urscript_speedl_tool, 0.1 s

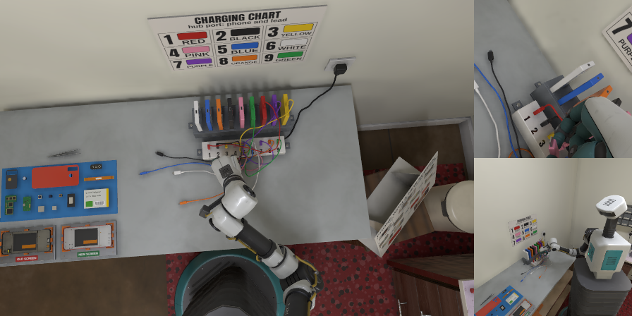R -50 1128 145, 7 100 6, -48 -2 88, 1, tips 18 35 105, 19 57 107, 7 45 63, -10 43 56, -22 42 51. Base. Camera 2091, -1 99 17, 100 1 0

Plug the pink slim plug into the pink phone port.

speedl(in_tool([0.077, -0.092, 0.081, 0.02, 0.28, 0.17]), a=5)
rq_move(255)
set_thumb([-0.006, -0.004, 0.011])
set_index([0.002, -0.012, -0.005])
set_middle([0.000, 0.000, 0.000])
set_ring([0.000, 0.000, 0.000])
set_little([0.000, 0.000, 0.000])
set_base([0.000, 0.000, 0.00])
